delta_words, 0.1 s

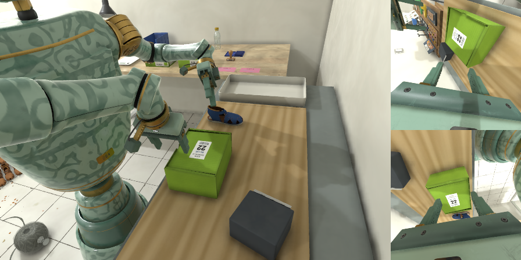R -101 383 490, 11 94 33, -95 0 32, 70. L 16 385 743, 6 56 -83, 20 80 56, 60. Base. Camera 597, -6 57 82, 100 10 0

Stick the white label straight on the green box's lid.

done
